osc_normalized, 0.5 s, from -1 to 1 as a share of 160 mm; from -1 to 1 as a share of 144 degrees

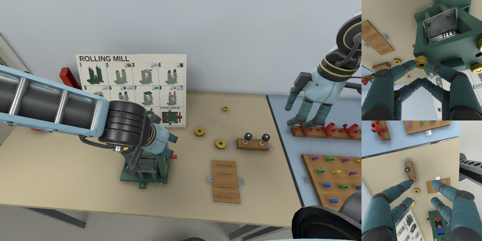R 332 -401 1129, 1 0 -100, -86 50 0, 36, tips 19 -26 131, 19 26 131, -19 26 131, -19 -26 131. L 397 -45 1054, 33 -29 -90, 67 74 1, 16, tips 18 16 129, 19 -16 130, -19 -4 126, -19 5 127. Base. Camera 126 -23 1487, 60 -17 -78, -28 -96 0

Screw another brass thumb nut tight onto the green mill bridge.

[0.002, 0.004, 0.001, 0.000, 0.000, 0.000, 0.36, 0.000, 0.000, 0.000, 0.000, 0.000, 0.000, 0.000, 0.000, 0.000, 0.000, 0.000, 0.000, -0.072, -0.030, -0.002, 0.003, 0.001, -0.358, 0.98, 0.000, 0.000, 0.000, 0.000, 0.000, 0.000, 0.000, 0.000, 0.000, 0.000, 0.000, 0.000, 0.000, 0.000, 0.000]
